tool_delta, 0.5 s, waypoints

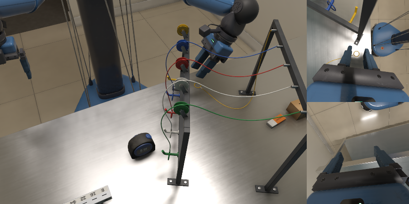R -440 565 584, -2 100 -9, 93 5 35, 94. L 148 583 638, -48 87 -15, -24 3 97, 36. Base. Camera 659, 0 76 65, 100 0 0

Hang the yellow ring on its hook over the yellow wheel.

R500500500 L470502552497500499500 B500500500
